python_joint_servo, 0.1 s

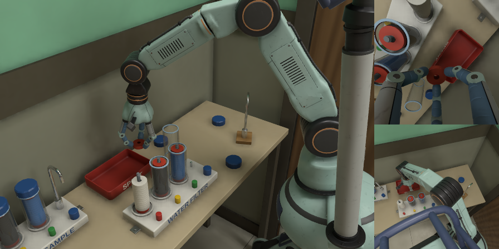R joints -9 19 95 -2 52 28, 498 80 993, 8 1 -100, 95 -30 7, 35, tips 0 -26 146, 21 13 146, -21 12 145. Torso joints 243. Base. Camera 66 868 1619, 27 -80 -54, -95 -31 -2
arm.servo_j([-0.163, 0.324, 1.665, -0.041, 0.916, 0.485])
arm.gripper.move(0.035)
arm.move_thumb(0.000, -0.026, 0.146)
arm.move_index(0.021, 0.013, 0.146)
arm.move_middle(-0.021, 0.012, 0.145)
torso.move(0.243)
base.move(0.000, 0.000, 0.000)

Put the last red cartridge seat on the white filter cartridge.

arm.servo_j([-0.257, 0.281, 1.680, -0.044, 0.950, 0.446])
arm.gripper.move(0.020)
arm.move_thumb(0.000, -0.023, 0.145)
arm.move_index(0.017, 0.011, 0.144)
arm.move_middle(-0.018, 0.011, 0.144)
